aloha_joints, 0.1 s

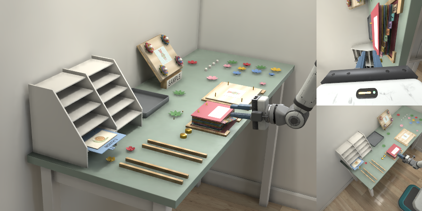R joints 19 18 141 -17 -62 -84, 588 -117 88, 99 -6 -14, -14 1 -99, 19. Torso joints 352. Base. Camera 153 1552 823, 37 -84 -39, -91 -41 3
[0.326, 0.311, 2.469, -0.300, -1.084, -1.464, 0.18, 0.352, 0.000, 0.000, 0.000]

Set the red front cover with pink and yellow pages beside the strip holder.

[0.316, 0.376, 2.476, -0.280, -1.151, -1.489, 0.18, 0.352, 0.000, 0.000, 0.000]
